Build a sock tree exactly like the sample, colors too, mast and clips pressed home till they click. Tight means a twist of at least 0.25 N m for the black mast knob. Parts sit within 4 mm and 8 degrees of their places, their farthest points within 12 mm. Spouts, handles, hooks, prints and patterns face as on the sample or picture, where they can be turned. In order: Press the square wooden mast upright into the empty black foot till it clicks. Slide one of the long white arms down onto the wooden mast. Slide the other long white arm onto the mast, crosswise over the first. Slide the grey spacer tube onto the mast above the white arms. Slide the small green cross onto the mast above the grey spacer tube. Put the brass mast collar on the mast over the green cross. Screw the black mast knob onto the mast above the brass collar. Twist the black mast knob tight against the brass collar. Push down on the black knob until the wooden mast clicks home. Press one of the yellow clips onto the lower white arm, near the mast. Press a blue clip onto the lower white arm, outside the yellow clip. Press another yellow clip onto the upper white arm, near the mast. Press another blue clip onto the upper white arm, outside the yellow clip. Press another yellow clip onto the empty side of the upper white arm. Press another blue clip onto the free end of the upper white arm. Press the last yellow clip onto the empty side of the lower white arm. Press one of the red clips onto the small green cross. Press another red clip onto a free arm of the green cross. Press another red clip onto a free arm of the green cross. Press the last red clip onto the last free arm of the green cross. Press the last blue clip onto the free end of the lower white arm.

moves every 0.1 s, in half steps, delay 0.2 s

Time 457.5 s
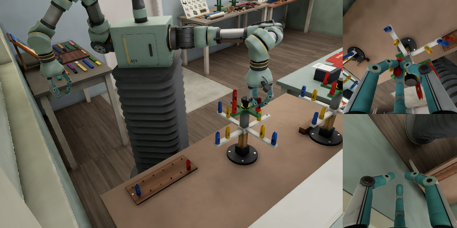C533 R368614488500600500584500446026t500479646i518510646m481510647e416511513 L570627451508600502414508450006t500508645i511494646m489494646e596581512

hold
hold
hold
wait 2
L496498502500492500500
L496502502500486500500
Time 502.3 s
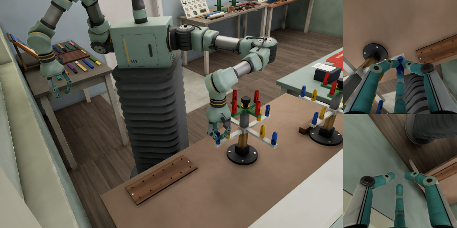C533 R368614488500600500584500446026t500479646i518510646m481510647e417511514 L532657444500600500423500436009t500513646i510496646m488494647e584590490

L498496502500530500500
L498496504498532500500
L498496504498532500500
L498496504500530500500t500487493m521508488
L498496504500522500500t500485492i482510487m523508486
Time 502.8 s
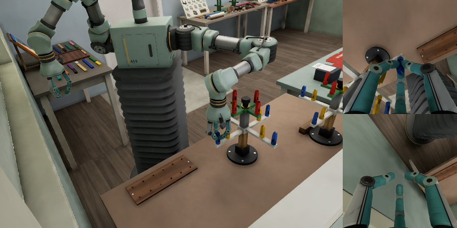C533 R368614488500600500584500446026t500479646i518510646m481510647e417511514 L532657444500600499413500451009t500513646i509495646m487495647e584589490

L498496504500510500500t500483490i480512485m526509484
L498496504500494500500t500483490i479513484m527509483
L500496504500482500500
L500494504500474500500
L500494504500472500500
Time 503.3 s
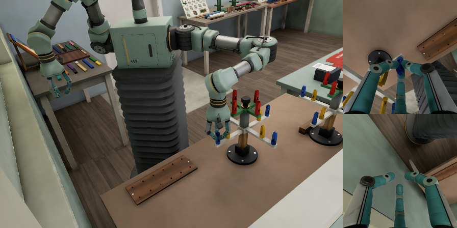C533 R368614488500600500584500446026t500479646i518510646m481510647e417511514 L531657443500600500410500456008t500512645i508495646m487496646e584589490

L500494504500478500500
hold
hold
Lt499483490m526509483
hold
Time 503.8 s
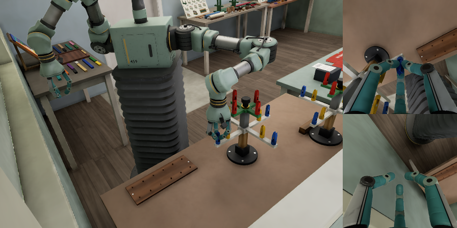C533 R368614488500600500584500446026t500479646i518510646m481510647e417511514 L531657444500600500417500445008t500512645i509496646m488495646e584590490

hold
Lt500491496i488506493m514505493
Lt500501500i499500500m500501500
L500492504t500502500i501499500m499499500
L498490502t500502500i502499500m498499500
L498482502t500502499i503498499m498498499
L498472502t500505499i506495499m496496499
L498460502t500506500i506495500m496496500
L498454502t500503501
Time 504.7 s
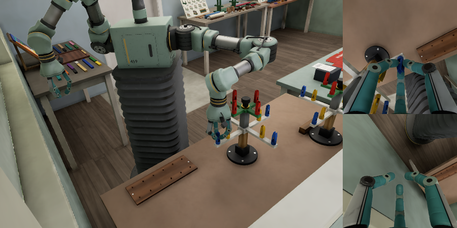C533 R368614489500600500584500446026t500479646i518510646m481510647e417511514 L532656444500600500417500444014t500516646i512495646m485494647e584589490

L498458502t500501501e500480496
L498468504m500499500e500484496
L498480504e496490496
Le498498498
hold
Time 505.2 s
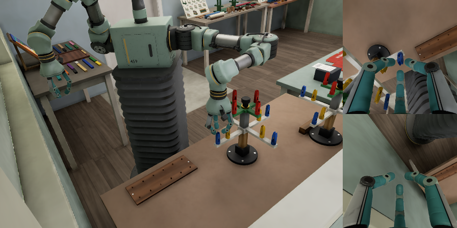C533 R368614488500600500584500446026t500479646i518510646m481510647e417511514 L532648444500600500417500444026t500521647i518490646m482490646e585586490

hold
hold
L487472513t500504500i504497500m496497500
L473446527t500513500i511493500m489493500
L458416541t500521500i518489500m482489500
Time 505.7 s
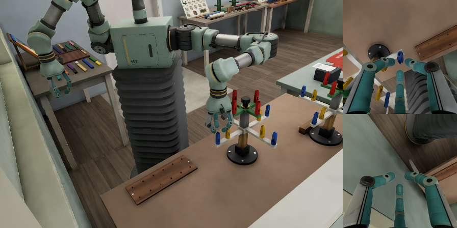C533 R368614488500600500584500446026t500479646i518510646m481510647e417511514 L532647444500600500417500444026t500521647i518490646m482490646e585585490

L451402550t500525500i522487500m478487500
L448394554t500520500i519489500m481489500
L448394554i512493500
L453406548m494497500
L460420541
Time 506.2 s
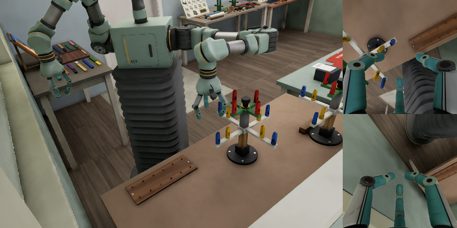C533 R368614489500600500584500446026t500479646i518510646m481510647e417511514 L523629452500600499417500444083t500550647i543475647m458475647e583579489

L471440529
L480458522
hold
L495490507
hold
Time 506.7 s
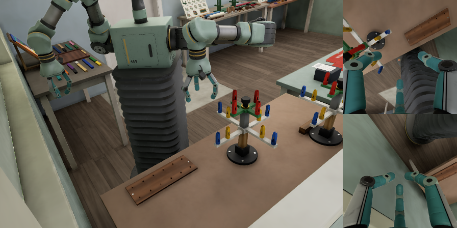C533 R368614488500600500584500446026t500479646i518510646m481510647e417511514 L516615459500600500417500444090t500553647i546473647m454474647e579572485

hold
hold
hold
hold
L496498504
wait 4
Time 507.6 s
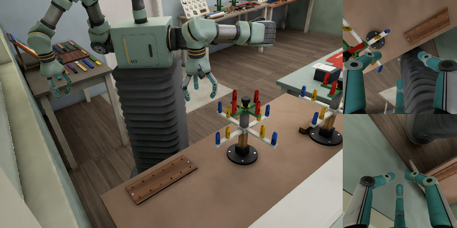C533 R368614488500600500584500446026t500479646i518510646m481510647e417511514 L515615459500600500417500444090t500553647i546473647m454474647e579572485

hold
hold
hold
hold
hold
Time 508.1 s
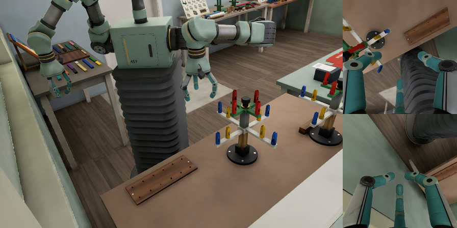C533 R368614488500600500584500446026t500479646i518510646m481510647e417511514 L515615460500600500417500444090t500553647i546473647m454474647e579572485

hold
hold
hold
hold
hold
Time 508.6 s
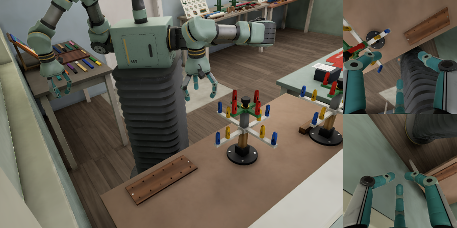C533 R368614488500600500584500446026t500479646i518510646m481510647e417511514 L515615460500600500417500444090t500553647i546473647m454474647e579572485

done
